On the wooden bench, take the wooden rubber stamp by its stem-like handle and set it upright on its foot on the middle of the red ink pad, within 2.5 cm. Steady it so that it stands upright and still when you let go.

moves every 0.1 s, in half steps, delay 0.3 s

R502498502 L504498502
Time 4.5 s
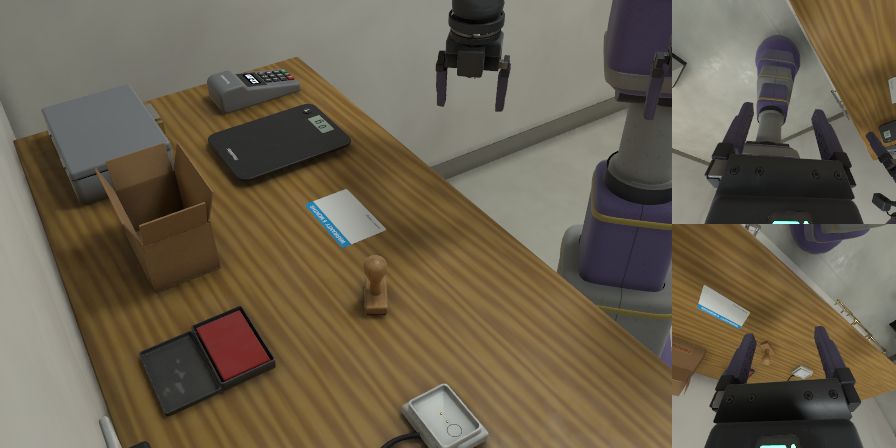C539 R541622462500600500596500473068e527584516 L595606422500600500404500527068e649566410

hold
R504500500500498500500
R506502498498496500500e500504492
R508502494498492498500e500508490 L502500502
R510504490498488498500e498510486
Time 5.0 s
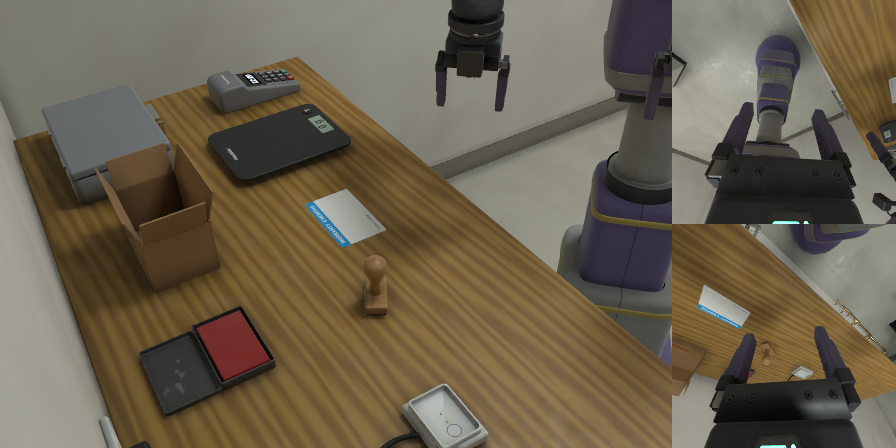C539 R541622462500600500596500473068e527584516 L595605422500600500404500527068e649566410

R512506486498484498500e496512482
R514508482498482496500e496514478
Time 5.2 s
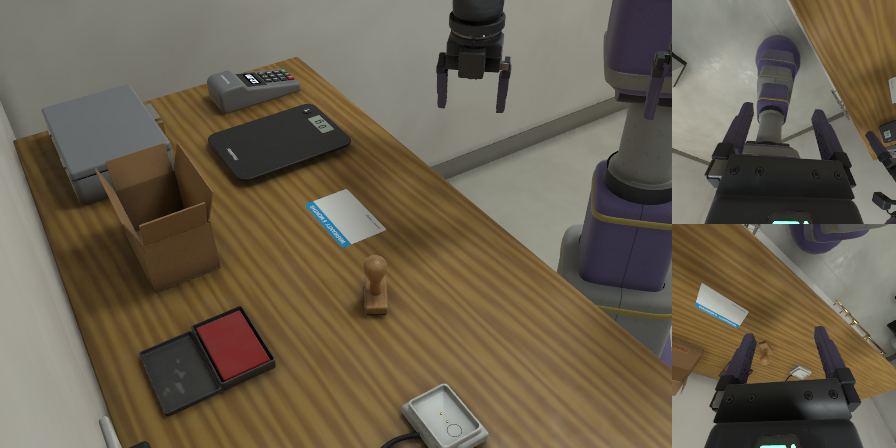C539 R542622461501600500597499476068e528585515 L595606422500600500404500527068e649566410

R514508478496478496500e498514476
R516508476496474498500e499516472
